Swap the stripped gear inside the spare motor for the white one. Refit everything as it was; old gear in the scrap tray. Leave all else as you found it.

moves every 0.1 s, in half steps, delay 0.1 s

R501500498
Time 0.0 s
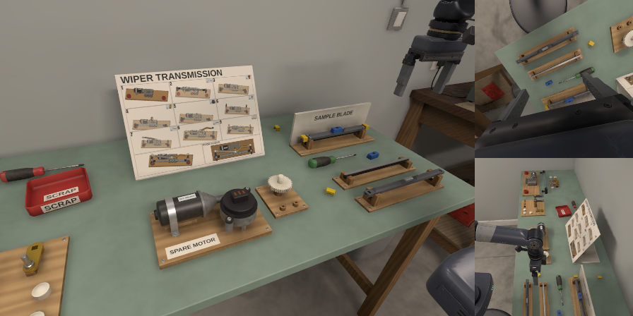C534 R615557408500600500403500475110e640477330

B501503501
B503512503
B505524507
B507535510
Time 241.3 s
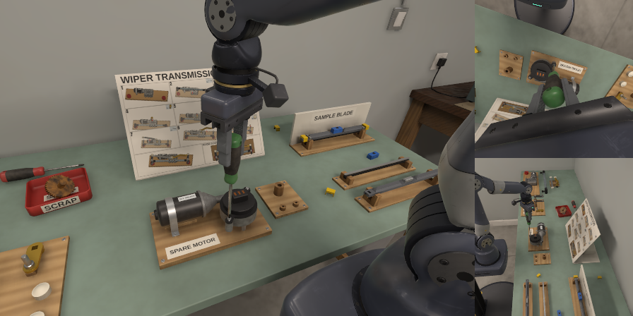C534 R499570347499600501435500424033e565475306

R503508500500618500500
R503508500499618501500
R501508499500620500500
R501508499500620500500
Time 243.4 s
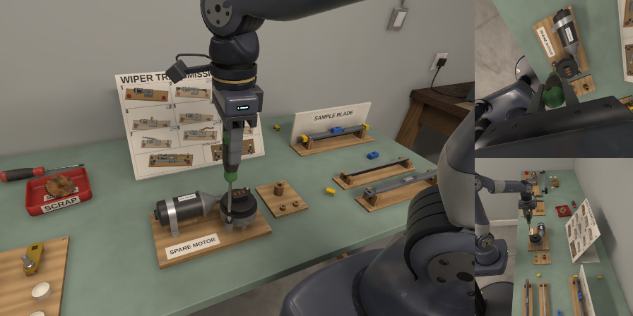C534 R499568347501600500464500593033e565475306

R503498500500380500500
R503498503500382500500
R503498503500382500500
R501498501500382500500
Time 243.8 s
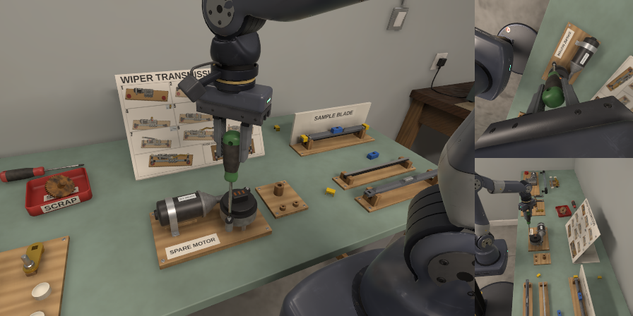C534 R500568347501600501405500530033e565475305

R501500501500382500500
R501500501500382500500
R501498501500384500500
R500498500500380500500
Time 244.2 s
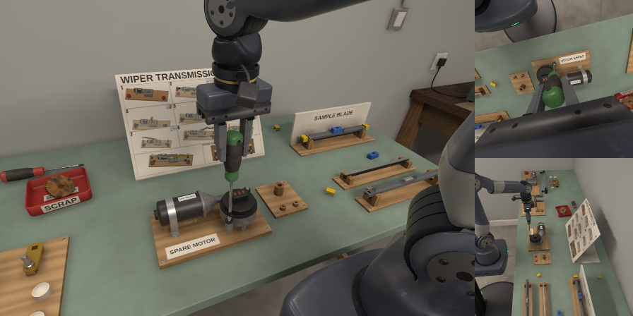C534 R500568347500600501417500445033e566475305

R500498500500382500500
R500500500500380500500
R500500500500380500500
R500498500500382500500
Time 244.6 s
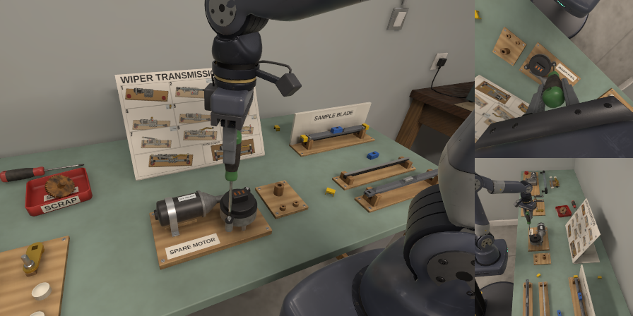C534 R499568347499600500492500400033e566475305

R501498501500384500500
R503500500500382500500
R501500499500382500500
R501500499500380500500
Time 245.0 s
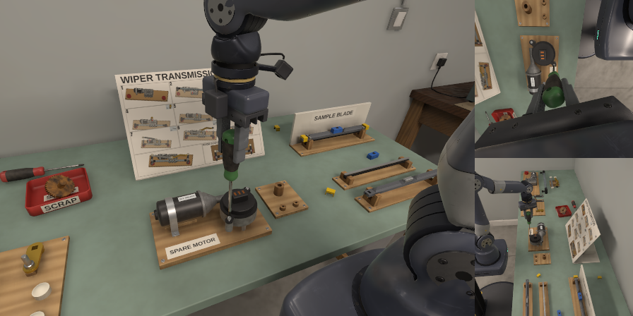C534 R499568347499600499572500431033e565475306

R501498499500388500500
R501498499500430500500
R501500501500474500500
R501500501
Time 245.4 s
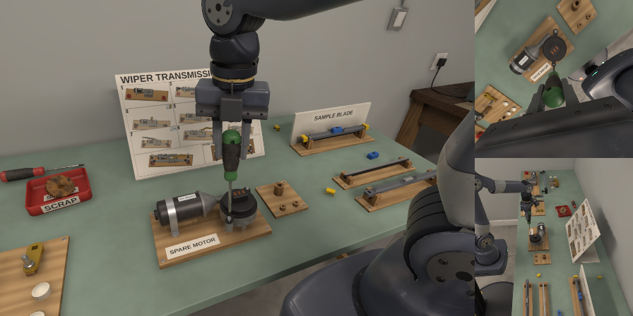C534 R499568347500600499600500499033e565475306

hold
hold
R503506500
R501514499500508500500
R500512500500550500500
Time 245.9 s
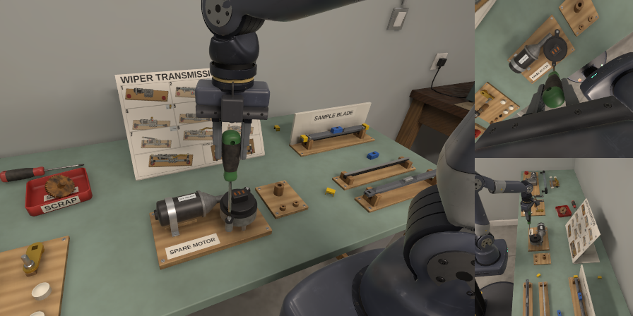C534 R499569347500600499600500500033e564475306

R501506501500594500500
R503506503499614501500
R504506502500618500500
R503506500500618500500
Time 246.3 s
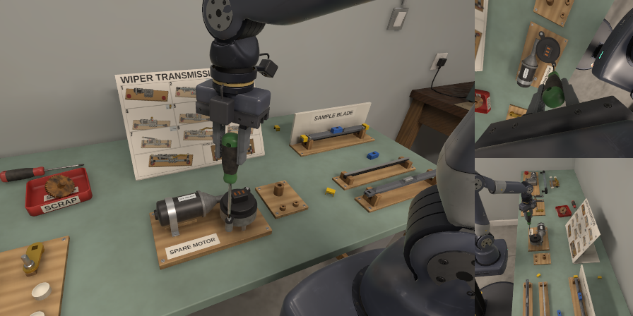C534 R499570347499600499583500445033e564475306

R503506500500622500500
R501506501500620500500
R501506501500620500500
R503506500500618500500
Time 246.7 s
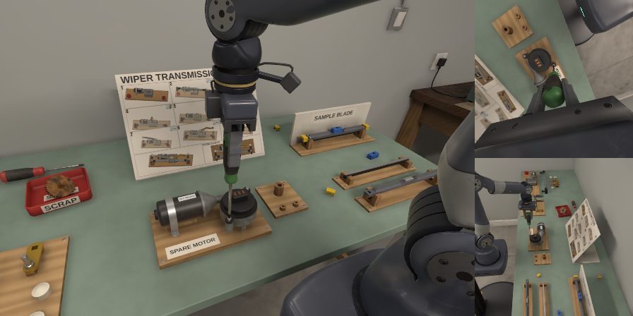C534 R499570347499600500509500400033e565475306

R503506500500620500500
R503506500500622500500
R503506500500620500500
R503506500500618500500
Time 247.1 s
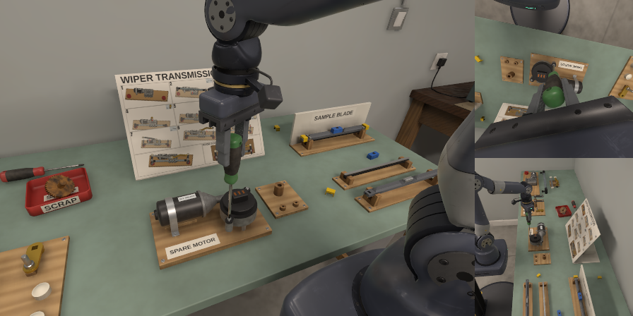C534 R499570347499600501427500431033e565475306

R503506500500618500500
R503506500500622500500
R501506499500618500500
R501506499500620500500
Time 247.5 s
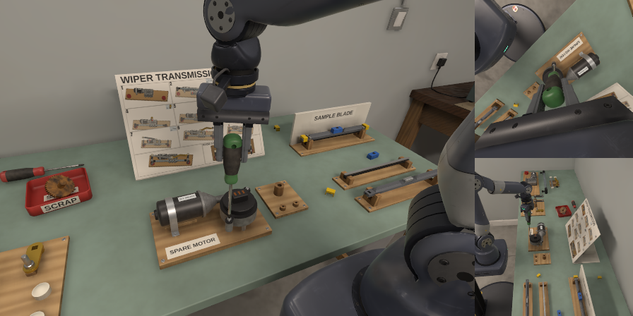C534 R499570347500600501401500513033e565475306

R501506499500620500500
R501506501500618500500
R501506501499620499500
R501506501500620500500
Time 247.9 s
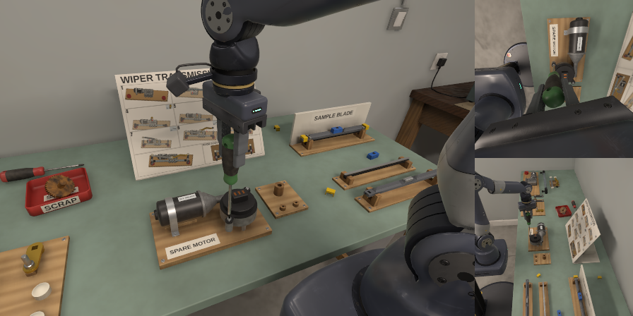C534 R499570347501600501448500586033e564475306

R501504499500612500500
R501496499500570500500
R503488500500516500500
R503488500500454500500
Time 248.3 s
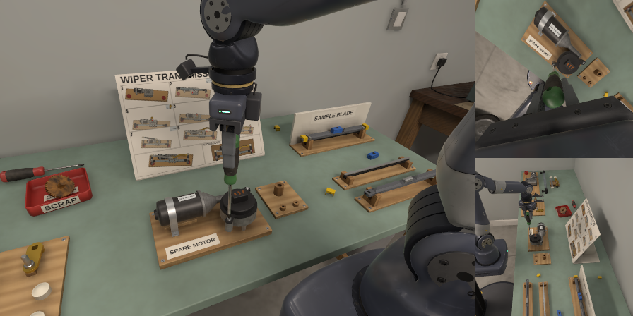C534 R499570347501600500520500598033e564475306

R503494500500406500500
R501498501500388500500
R501500501500382500500
R504500502500384500500
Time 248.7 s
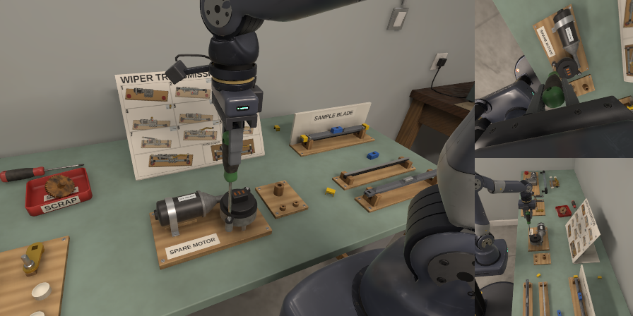C534 R499568347501600501463500593033e565475306

R504500502500380500500
R501498501500382500500
R501498501500384500500
R501498501500382500500
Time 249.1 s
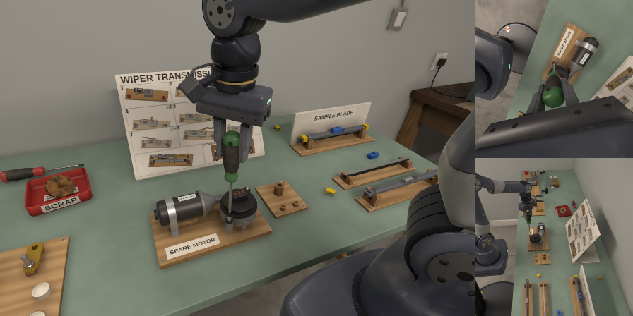C534 R499568347501600502405500530033e565475305

R501500501500380500500
R501500501500382500500
R501498501500382500500
R500498500500382500500
